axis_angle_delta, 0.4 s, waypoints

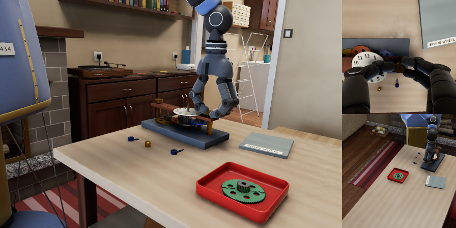R 843 -77 85, 0 1 -100, 80 -60 0, 16, tips 0 -21 158, 15 15 160, -15 20 160. Camera 845 -822 278, -15 95 -26, 98 17 4

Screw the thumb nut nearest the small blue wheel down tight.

position: 0.1 0.1 -0.1; rotation: 0.00 0.00 -1.00 44.5; gripper: 0.0; thumb: 0.0 0.4 -0.2; index: 0.0 -0.4 -0.2; middle: 0.0 -0.5 -0.2
